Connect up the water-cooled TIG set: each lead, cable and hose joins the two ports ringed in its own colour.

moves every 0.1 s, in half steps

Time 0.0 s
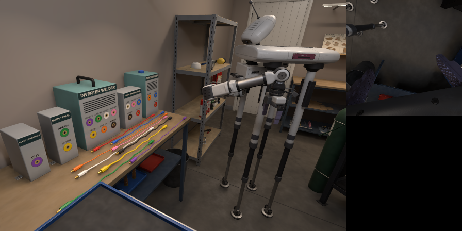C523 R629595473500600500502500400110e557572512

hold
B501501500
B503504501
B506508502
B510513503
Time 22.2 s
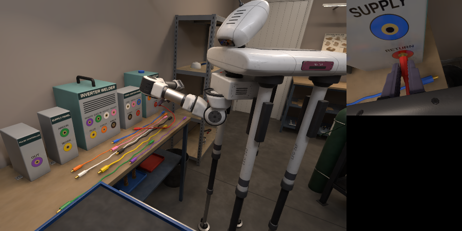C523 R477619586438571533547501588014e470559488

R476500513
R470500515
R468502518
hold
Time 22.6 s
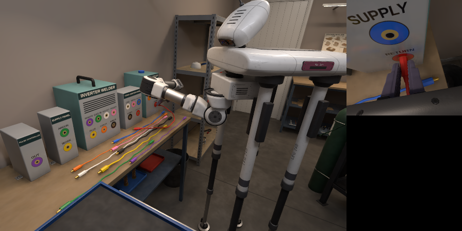C523 R476618586439573532548501588014e470560488

R472502516
hold
hold
R487500506
R499500497
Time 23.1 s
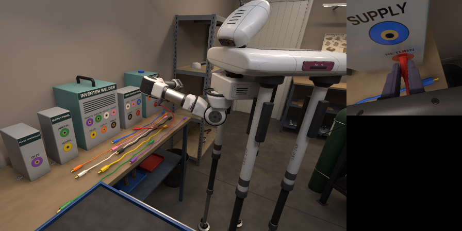C523 R476618586439572532548501588014e470559488

R502500497
hold
hold
R500498500500500500500
hold
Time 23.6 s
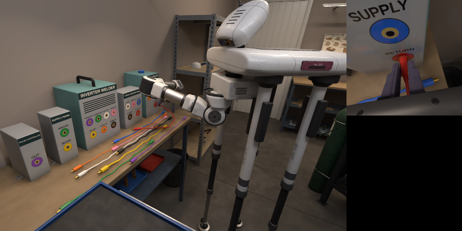C523 R476619586438571534548500588014e470559488

hold
hold
R500500500
hold
hold
hold
R500500500500500500510
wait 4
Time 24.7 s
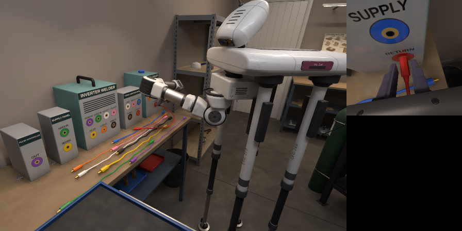C523 R476619586438571534548500588024e470559488

hold
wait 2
R508484495500498500500
R514468485500498500503
R513464459500496500500
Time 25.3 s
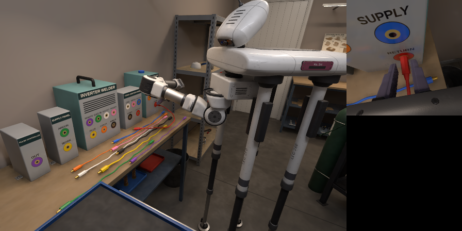C523 R477616586438571533547500588024e470558487

R507474430498494499500
R493494410499490497500
R479514399499484495500
R465530398497478493500
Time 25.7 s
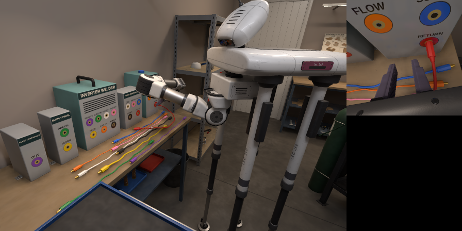C523 R476613567437572528540500591027e467555473

R457536400497476493500
R453538402497476493500
R451534403497474493500
R452526401496470491500
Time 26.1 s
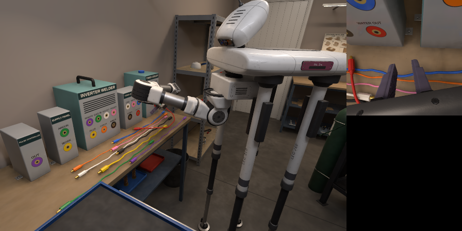C523 R466621546436575516523500597027e465558456

R455518399497468489500e507500418
R458506398499468490500
R463498401499468490500
R472496423500474493500
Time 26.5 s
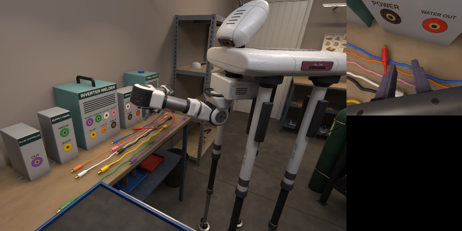C523 R458623527440580502503500600027e468558438

R481496449500482496500
R491496476499490497500
R498498492
hold
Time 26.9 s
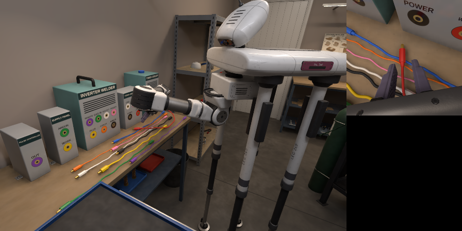C523 R455622518443582495491500600027e469558433

hold
R489508498500506500492
R478518494500512500500
R467530492500516500500
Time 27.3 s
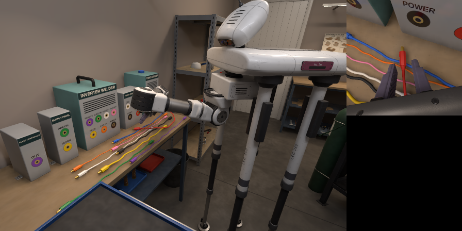C523 R452625517443582498497500600027e470559430

R461536491500520500500
R467538492500518500500
R481536493500512500500
R492530498
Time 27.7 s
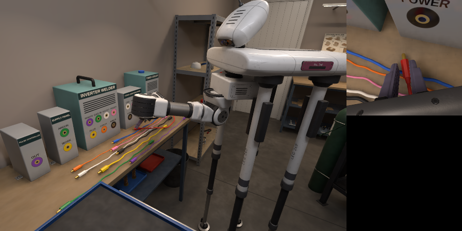C523 R446632515443582504507501600019e471563425

R498522499
R500512500
hold
hold
R500500500500500500481
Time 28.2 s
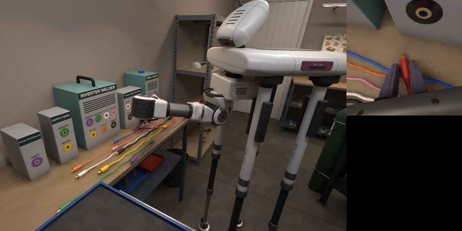C523 R446635515443582504508500600019e470565425

hold
hold
hold
hold
hold
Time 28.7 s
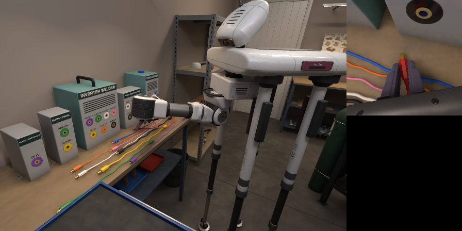C523 R446635515443582504508501600014e470565425

R503482499
R508464502502502501500
R519450516501512505500
R529448533500524507500
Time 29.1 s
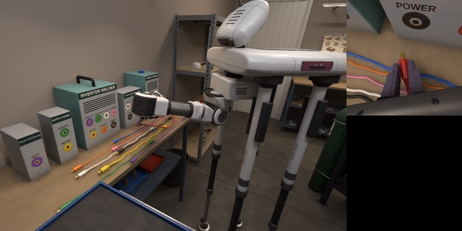C523 R449627517441580508514500599014e471562424

R536460554501532510500
R539474567503536511500
R532482572506536510500
R522484569504536509500e492494525
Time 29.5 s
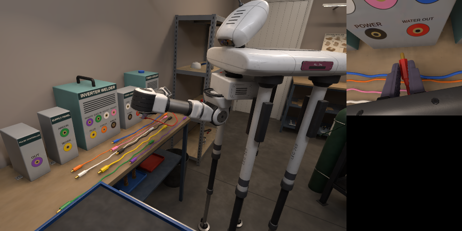C523 R456621532440576525539500592014e470559429

R501486554504530509500e497494512
R486488538503522507500
R487494518503512502500
hold
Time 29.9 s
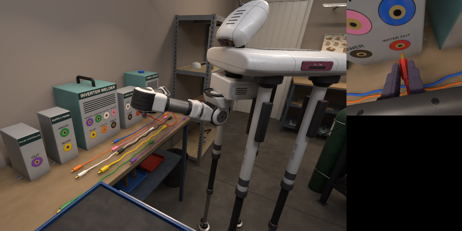C523 R454619538441573535551500586014e470559431

hold
hold
hold
R490500506
R482500510
